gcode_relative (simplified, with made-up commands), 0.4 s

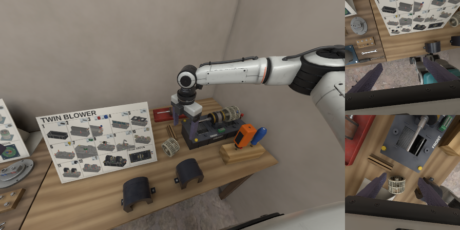R 489 -162 147, 0 -1 -100, -91 -41 0, 100. L 330 320 388, 0 0 -100, 0 -100 0, 128. Base. Camera 151 -21 563, 72 -19 -67, -25 -97 0

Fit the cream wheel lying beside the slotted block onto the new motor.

T1 G91 G1 X-9.7 Y59.2 Z-33.0 A0.2 B-0.1 C4.4 S99.6
